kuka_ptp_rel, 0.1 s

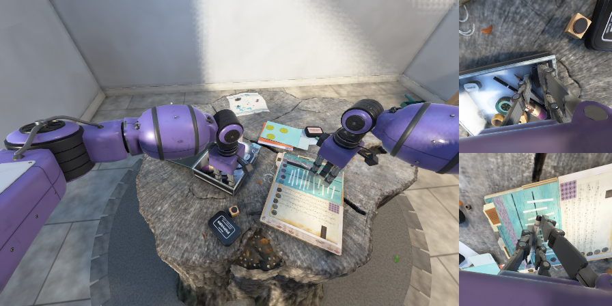R joints 59 84 -30 105 78 -81 0, 559 -361 609, -1 0 -100, -57 82 0, 11. L joints 106 41 -77 92 73 -81 130, 594 -36 577, 0 0 -100, -81 58 0, 19. Torso joints 204. Head -6 49. Camera 244 -8 1122, 66 -7 -75, -10 -99 0

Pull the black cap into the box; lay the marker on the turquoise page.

R: PTP_REL {A1 -0.18, A2 -0.47, A3 -0.28, A4 -0.40, A5 -0.51, A6 0.37, A7 -0.15}
R: GRIP(0.0)
L: GRIP(29.0)
